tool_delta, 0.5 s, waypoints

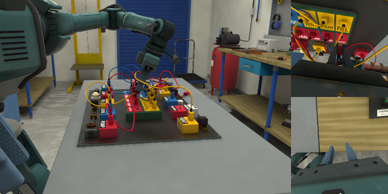R -130 134 228, 40 91 13, 30 0 -95, 36. L -21 217 888, -38 92 -2, 4 0 -100, 18. Base. Camera 336, 0 27 96, 100 0 0

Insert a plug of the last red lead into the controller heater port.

R500500500 L511500528494481489482 B500500500
